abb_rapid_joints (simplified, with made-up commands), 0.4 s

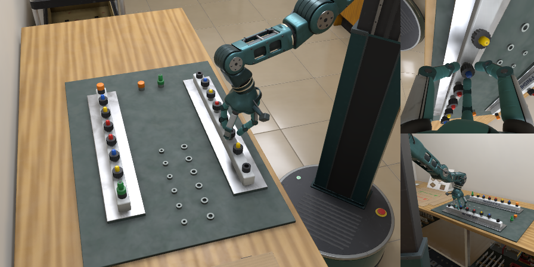R joints 31 45 36 9 -107 22, 515 -258 945, 14 -18 -97, 60 -77 23, 35, tips 0 -26 152, 22 13 152, -22 13 153. Torso joints 840. Base. Camera 1406 199 1804, -64 -40 -66, -54 84 0
MoveAbsJ [31.2,45.4,36.1,9.5,-106.7,21.6], v10, fine, tool0;
g_MoveTo 34.8;
Set_thumb [0.0,-25.6,152.0];
Set_index [22.3,12.9,152.3];
Set_middle [-22.3,12.9,152.5];
Set_torso [839.9];
Set_base [0.0,0.0,0.0];

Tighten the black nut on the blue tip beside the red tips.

MoveAbsJ [29.7,45.3,36.4,-15.0,-104.4,-34.0], v300, fine, tool0;
g_MoveTo 35.0;
Set_thumb [0.0,-25.7,152.0];
Set_index [22.7,12.5,152.3];
Set_middle [-22.3,12.7,152.5];
Set_base [0.1,0.0,0.0];
